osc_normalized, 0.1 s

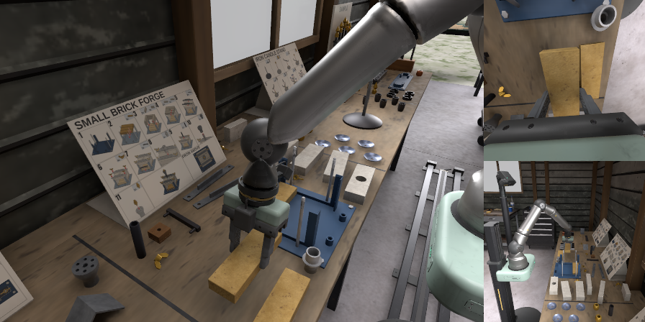R 442 362 110, 0 18 -98, -100 3 0, 56. Base. Camera 242 708 556, 45 -72 -52, -85 -53 0

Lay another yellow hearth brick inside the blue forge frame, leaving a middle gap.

[-0.001, -0.015, 0.129, 0.000, 0.000, 0.000, 0.16, 0.000, 0.000, 0.000]
